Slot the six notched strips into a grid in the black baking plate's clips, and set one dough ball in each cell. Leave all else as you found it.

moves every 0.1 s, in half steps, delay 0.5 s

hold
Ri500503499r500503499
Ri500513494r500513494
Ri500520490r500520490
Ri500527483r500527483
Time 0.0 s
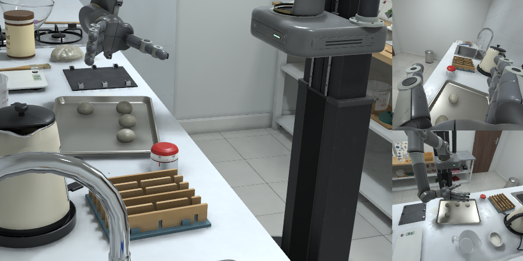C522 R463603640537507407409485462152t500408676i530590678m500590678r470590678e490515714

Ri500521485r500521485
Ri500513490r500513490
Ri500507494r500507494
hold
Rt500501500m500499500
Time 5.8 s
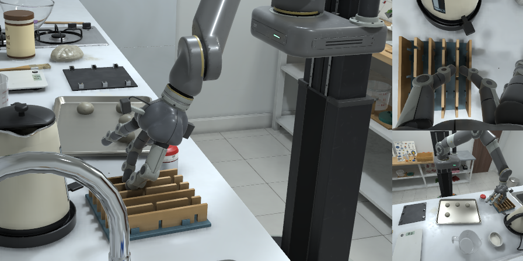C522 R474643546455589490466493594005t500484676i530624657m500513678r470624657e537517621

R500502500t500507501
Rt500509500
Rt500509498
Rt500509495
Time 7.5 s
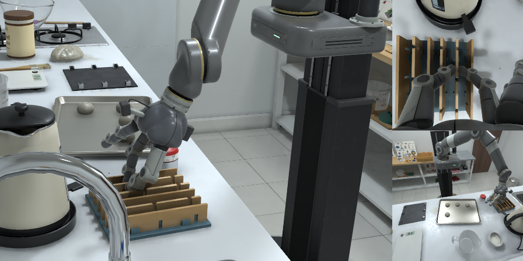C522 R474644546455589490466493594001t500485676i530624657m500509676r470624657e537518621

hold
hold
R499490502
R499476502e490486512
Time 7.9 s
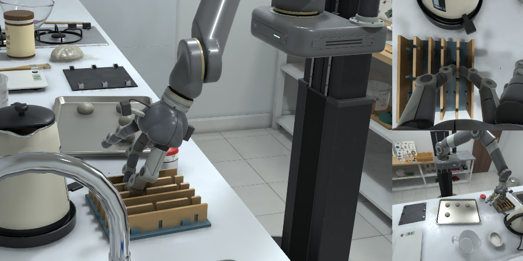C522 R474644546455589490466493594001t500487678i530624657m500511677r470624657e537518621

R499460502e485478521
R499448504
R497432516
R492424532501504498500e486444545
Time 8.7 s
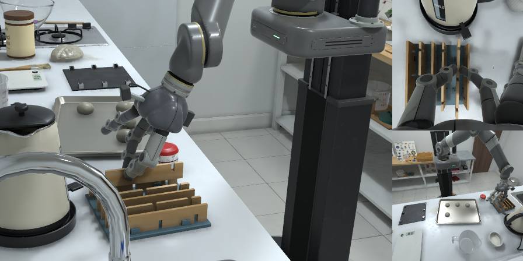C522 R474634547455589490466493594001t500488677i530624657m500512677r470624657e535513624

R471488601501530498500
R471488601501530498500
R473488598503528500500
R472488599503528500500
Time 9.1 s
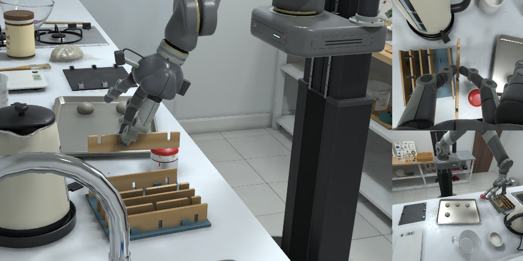C522 R470622561454589496480494598001t500488677i530624657m500512677r470624657e534501634

R472490599501528498500e503478528
R471490601500528500500
R473492598502526501500
R474494600503526500500
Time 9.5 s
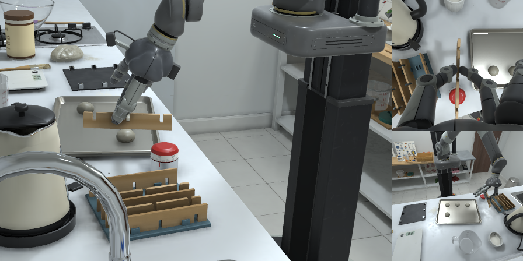C522 R464620583455589506501494600001t500488677i530624657m500512677r470624657e534494641

R471496601501526498500
R472496599501524498500
R474498600501524498500
R472498599502526501500
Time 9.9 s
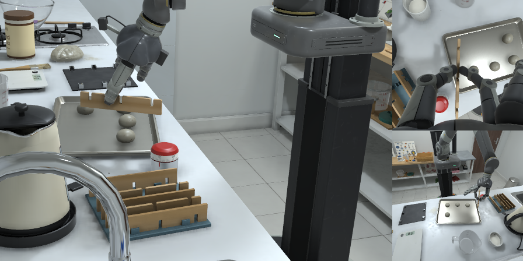C522 R459617605457589515522494597001t500488677i530624657m500512677r470624657e535488648

R471500598502528501500
R472502599501530498500
R471502601501532498500e473502532
R472504599500530500500e470502533
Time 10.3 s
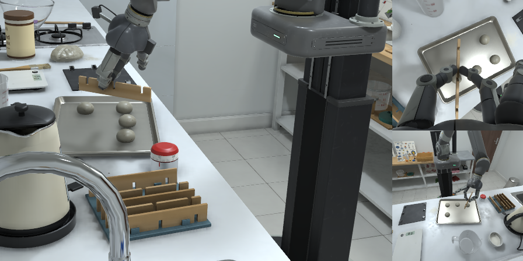C522 R453616627461589523540493592001t500488677i530624657m500512677r470624657e533485655

R472506599500530500500e467504540
R472506599502530501500e465506539
R471506601502530501500e464508540
R472506599500528500500e464510543
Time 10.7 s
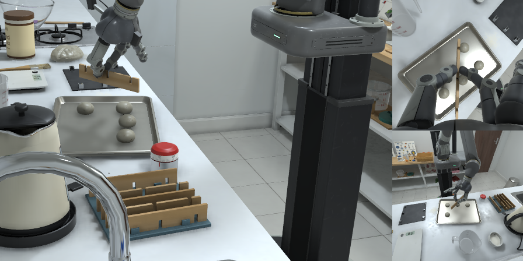C522 R447617650467589532559493581001t500488677i530624657m500512677r470624657e529483661

R472508599500528500500e463514547
R472510599500528500500e462516549
R472510599500528500500e462518552
R471510598500528500500e464520553
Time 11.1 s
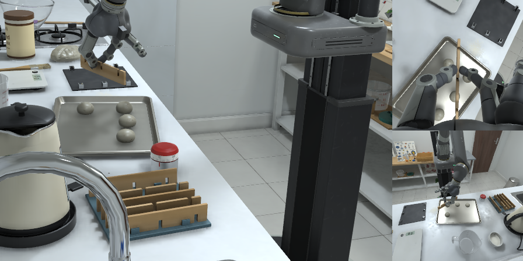C522 R441618672475589539576493565001t500488677i530624657m500512677r470624657e522484670

R473508595500526500500e467522556
R476508585500522500500e470520555
R483506564502516501500e476518548
R488504542502512501500e485512537
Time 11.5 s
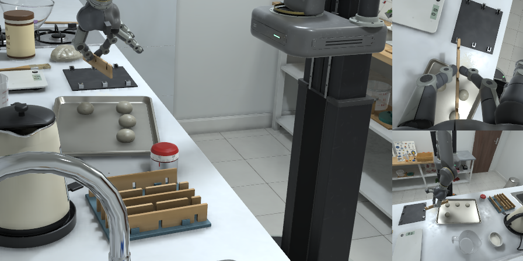C522 R435620694484589543588493547001t500488677i530624657m500512677r470624657e514487680

R495502519
R499500504
hold
hold
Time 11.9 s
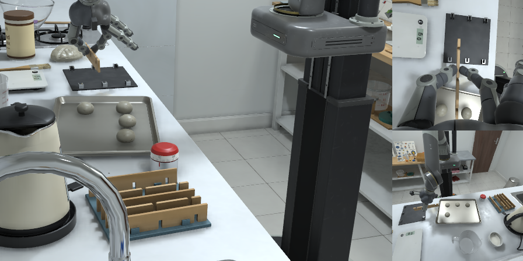C522 R430622714493589545595493530001t500488677i530624657m500512677r470624657e507492693

R490502518
R478504539
R464506561
R454508577
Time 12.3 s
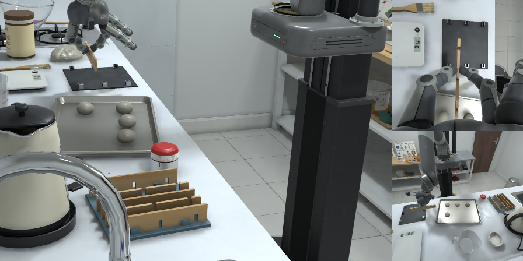C522 R429622718494589546596493526001t500488677i530624657m500512677r470624657e505493697

R452514582e474536556
R453522581499498502500e475540565
R465538564
R477550540
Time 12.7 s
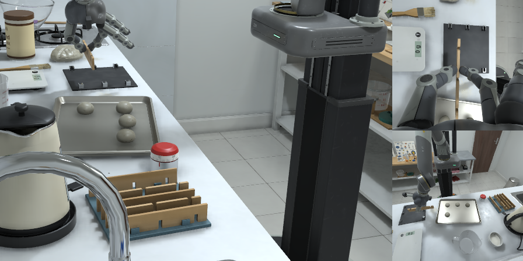C522 R426623723494589546596493526001t500488677i530624657m500512677r470624657e503495699

R489548517
R496538505
R500520500
hold
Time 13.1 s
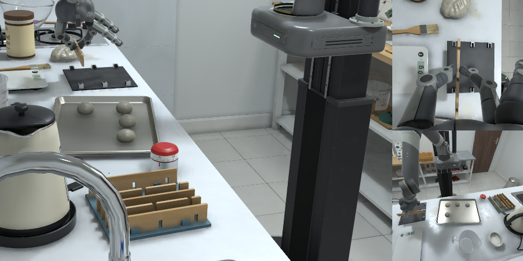C522 R416627741494589545596493526001t500488677i530624657m500512677r470624657e498503711

hold
hold
hold
hold
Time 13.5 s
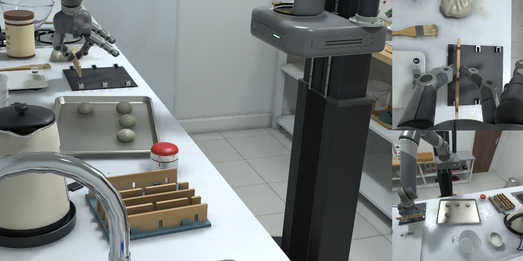C522 R414637745494589545596493527001t500488677i530624657m500512677r470624657e493510714

hold
R500512500494498501500
R499522502490498499500
R500520503490498499500
R499510502
R500506500
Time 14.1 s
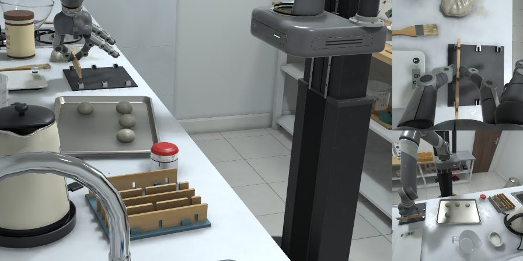C522 R414637745493589545596493527001t500488677i530624657m500512677r470624657e493510714

R500508500
R500508503
R500508503
R500508500502500501500
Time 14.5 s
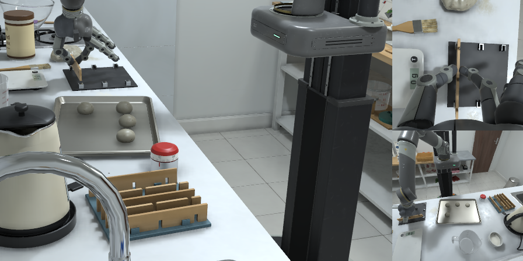C522 R413640745493591541596495529001t500488677i530624657m500512677r470624657e493512717

R501508498504500501500
R501510498507500501500
R500510497507500504500
R500506497
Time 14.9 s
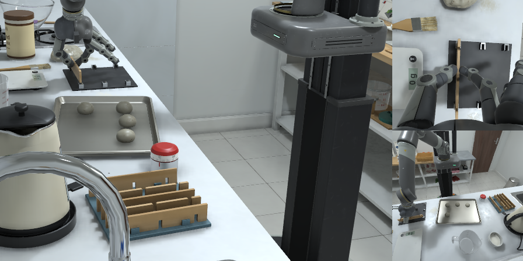C522 R413642745493591540596495529001t500488677i530624657m500512677r470624657e492513717

hold
hold
R500500500
hold
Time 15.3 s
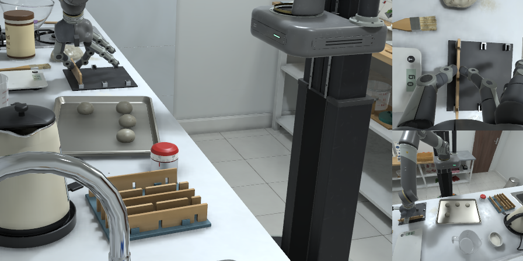C522 R414644745492590543596495529001t500488677i530624657m500512677r470624657e491514715

hold
Rt500493498m500505499
hold
Rt500493498m500505499
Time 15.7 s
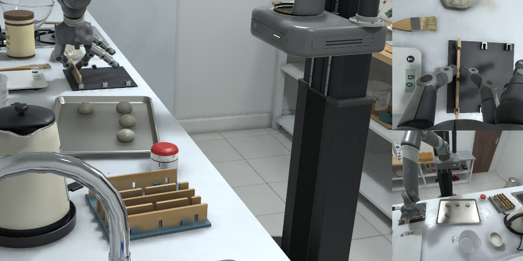C522 R413645745491589544596496529001t500488677i530624657m500512677r470624657e491514714

Rt500490500m500507500
Rt500492501m500507502
Rt500495501m500505502
hold
hold
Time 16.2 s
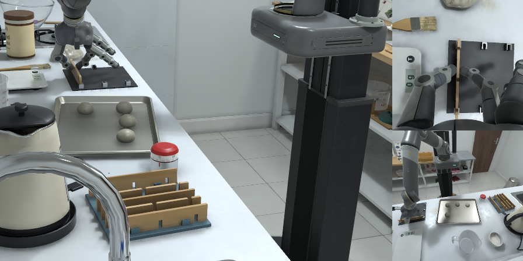C522 R413645745491589544596496529007t500485676i530624657m500515676r470624657e491514714

hold
R500484500501500498500t500505500m500493501
R501462498m500491501
R504438493t500506500m500495500
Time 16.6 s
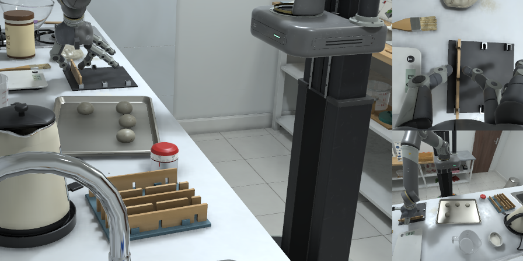C522 R413645745491589544596496529024t500476676i530624657m500523678r470624657e491514714

R507426482500498500500t500505500m500496500
R515438450500490500500t500505498i500499501m500492497r500499501
R527462421500480500500t500503500i500501500m500498500r500501500
R531484403501478498500t500505498i500498502m500492497r500498502
R532496402501478498500t500500501i500500499m500502501r500500499
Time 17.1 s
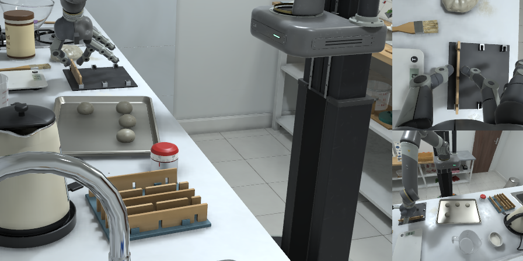C522 R414639744491589545596495529014t500479676i530624657m500517679r470624657e492512714

R532500402501478498500
R534500400498478499500i500504496r500504496
R534500400498478499500i500505496r500505496
R534500400500478500500
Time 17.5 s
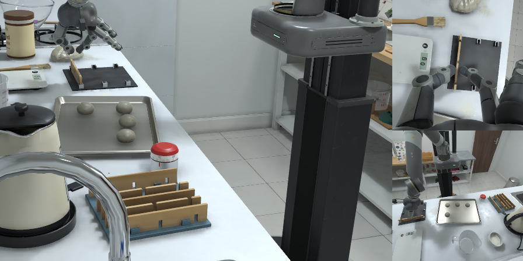C522 R418627732486589544592496538004t500484675i530625657m500512677r470625657e499501710

R532500399501478498500
R532500402501478498500i500501499r500501499
R532500402500476500500
R532502402498478499500
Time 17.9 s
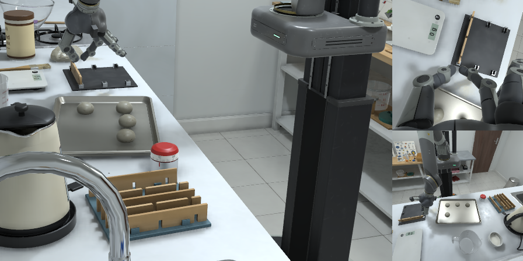C522 R425627709479589541584495554005t500484676i530621660m500513678r470621660e504494700

R534500400498478499500
R531500401500478500500
R532500402500478500500
R532500402500478500500
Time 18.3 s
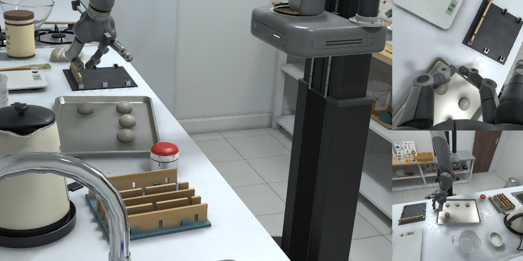C522 R431627687473589538574494567006t500484676i530625657m500513678r470625657e507491691

R532500402500476500500
R534500400500476500500
R532500402500478500500
R531500401500478500500e502510470
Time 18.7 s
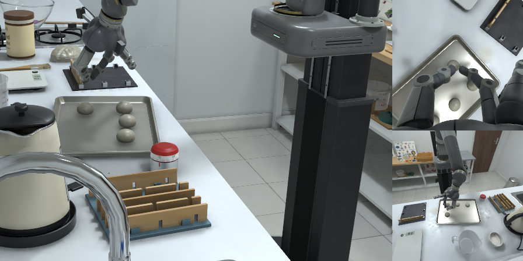C522 R438627665467589532561494579006t500484676i530625657m500513678r470625657e510490683

R531500401498478499500
R531500403498478499500
R532500402500476500500
R534500400500476500500
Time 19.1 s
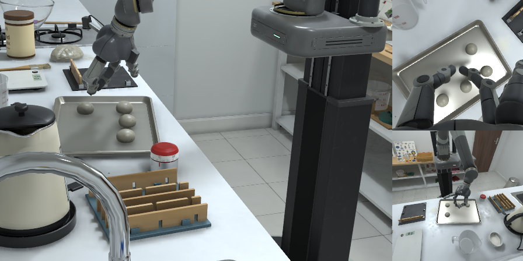C522 R445627643462589526546494589006t500484676i530625657m500513678r470625657e513490674

R532500402500478500500
R531500403500478500500
R532500402500478500500
R532500402499478502500
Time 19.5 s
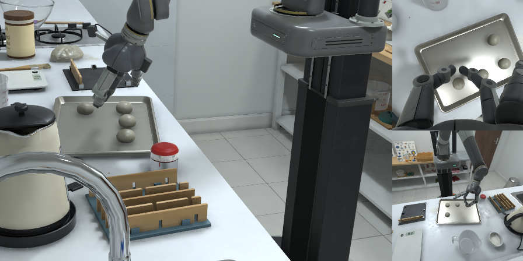C522 R452627621458589519530494595006t500484676i530625657m500513678r470625657e513493667

R532500402499476502500
R532500402498476499500
R532500402498478499500
R531500401499478502500
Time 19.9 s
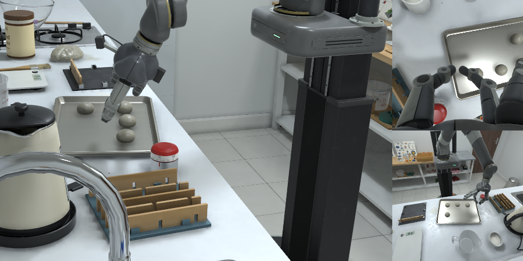C522 R458628599456589513513493599006t500484676i530625657m500513678r470625657e514497658

R531498401499476502500
R532500402500476500500
R531502403498476499500e502544463
R530506405497478500500e502546463
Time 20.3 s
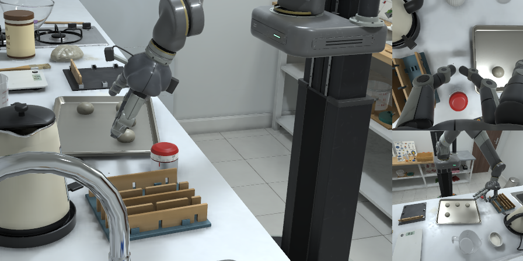C522 R465628577455589505496493600006t500484676i530625657m500513678r470625657e515502649

R523524423499482502500
R518540444499486502500
R510544469497492500500
R502534488
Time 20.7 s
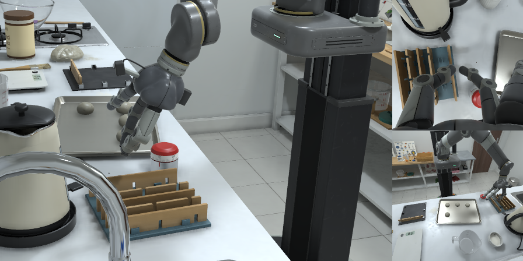C522 R472628555455589497479492597006t500484676i530625657m500513678r470625657e517511639

R500520500
hold
hold
hold
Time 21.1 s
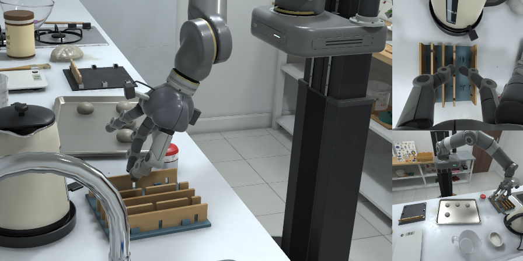C522 R477634539455589492467492594006t500484676i530625657m500513678r470625657e517522631

hold
hold
R499510502
R497522503
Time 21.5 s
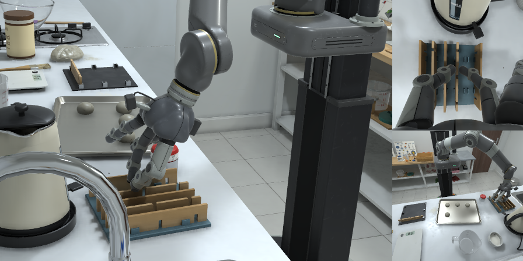C522 R477638538455589491466493594006t500484676i530625657m500513678r470625657e517525629

R497524503
R499518502
R502514501
R502514501
hold
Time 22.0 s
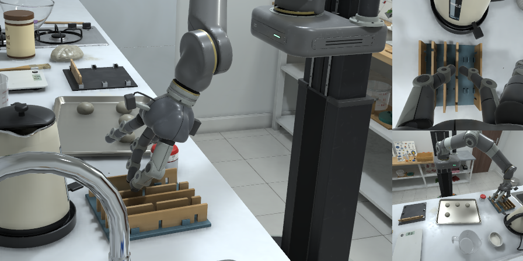C522 R477638539455589491466493594006t500484676i530625657m500513678r470625657e517525629

hold
hold
Rt500503500m500491496
Rt500504500m500489496
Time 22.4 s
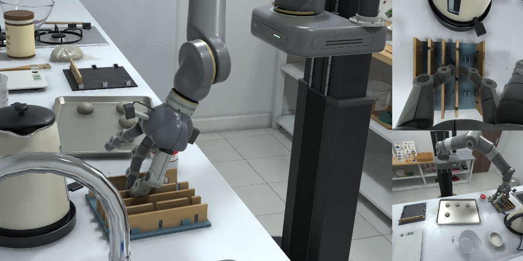C522 R477643539455589491467493594006t500484676i530625657m500513678r470625657e517528628

Rt500506499m500489495
Rt500509498m500489495
Rt500511497
Rt500512496
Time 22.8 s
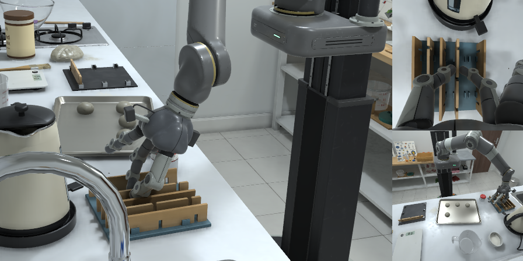C522 R477644539455589491466493594006t500484676i530625657m500513678r470625657e517528628

Rt500513494
Rt500513493
Rt500513493
hold
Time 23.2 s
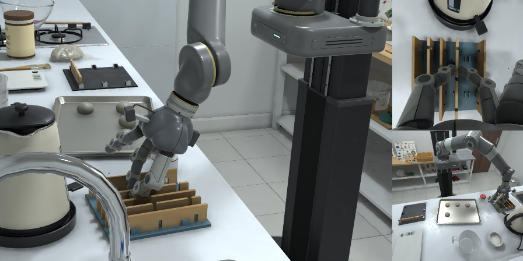C522 R477644539455589491466493594001t500485677i530625657m500510677r470625657e517528628

hold
R500488500
R500476500
R499458502
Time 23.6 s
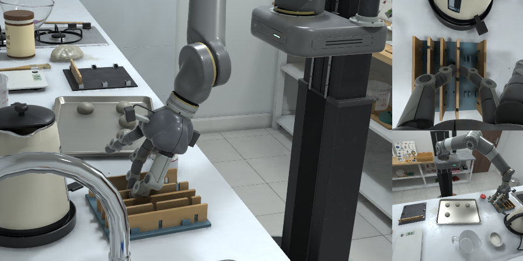C522 R477644539455589490466493594001t500488676i530625657m500511677r470625657e517528628

R499444504
R495430519500502500500
R492426540500506500500
R485440568500516500500
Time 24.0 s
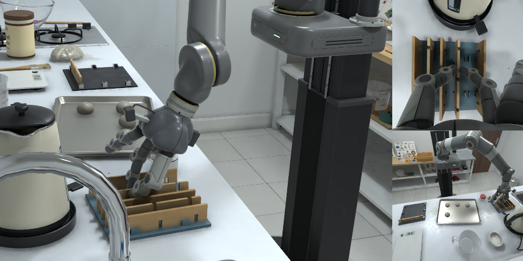C522 R477643539455589491467493594001t500488675i530625657m500512677r470625657e517528628

R480464590501524498500
R476484600501526498500
R477490603503524500500
R475490604503524500500
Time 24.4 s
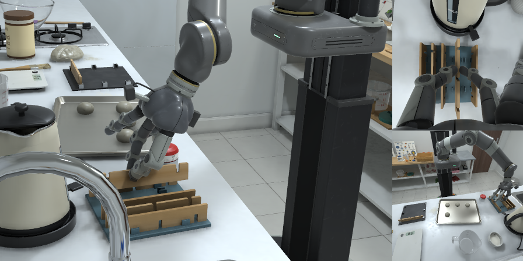C522 R476632541455589491467493594001t500489675i530625657m500512677r470625657e517520632

R475490604501524498500
R475492604501524498500
R477492603503524500500
R477492603503524500500
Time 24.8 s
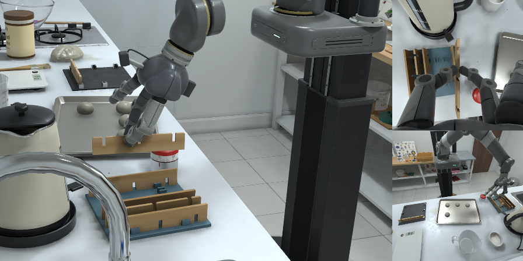C522 R472622559454589497481494598000t500489675i530625657m500512677r470625657e517506642

R477490603501524498500e502472548
R475492604501524498500
R474492603501524498500
R475494602501524498500
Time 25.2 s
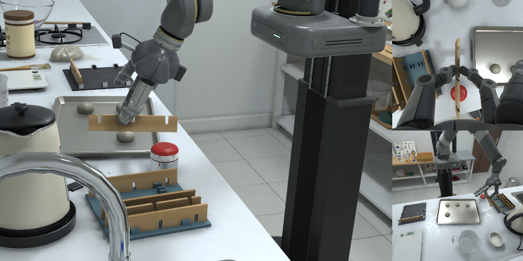C522 R467620582454589505499494600000t500489675i530625657m500512677r470625657e518496653

R477496603503524500500
R477496603502524501500
R477496603500524500500
R477498603501524498500
